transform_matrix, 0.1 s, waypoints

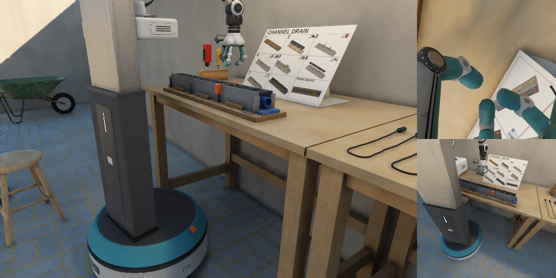R 437 -179 982, -1 -1 -100, 74 -67 0, 23, tips 0 -20 133, 113 -37 129, 11 15 133, -11 16 132, -112 -37 130. Base. Camera -600 -1103 1100, 64 69 -34, 73 -69 -1
matrix: 0.672 0.741 -0.009 0.437 0.740 -0.672 -0.009 -0.179 -0.013 -0.001 -1.000 0.982; gripper: 0.023; thumb: 0.000 -0.020 0.133; index: 0.113 -0.037 0.129; middle: 0.011 0.015 0.133; ring: -0.011 0.016 0.132; little: -0.112 -0.037 0.130
base: 0.000 0.000 0.000

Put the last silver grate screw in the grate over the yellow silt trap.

matrix: 0.596 0.803 -0.003 0.503 0.803 -0.596 -0.004 -0.120 -0.005 0.000 -1.000 0.973; ring: -0.012 0.016 0.133; little: -0.112 -0.036 0.130
base: 0.000 0.001 0.000
